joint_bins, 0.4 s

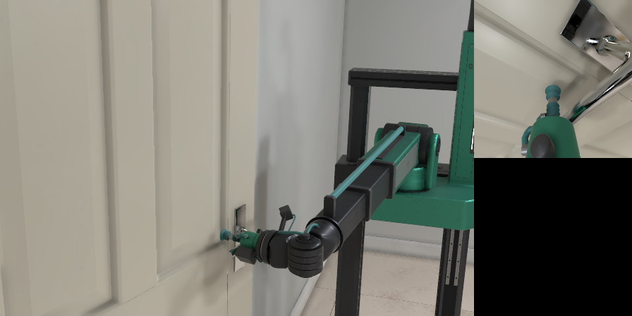R joints 10 85 154 167 -90 -95 -40, 788 -321 1046, -26 -97 0, -68 18 -71, 40. Torso joints 611. Camera 1933 87 1521, -92 -30 -25, -32 95 1

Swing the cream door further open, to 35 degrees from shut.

126 140 114 114 127 126 116 255 128
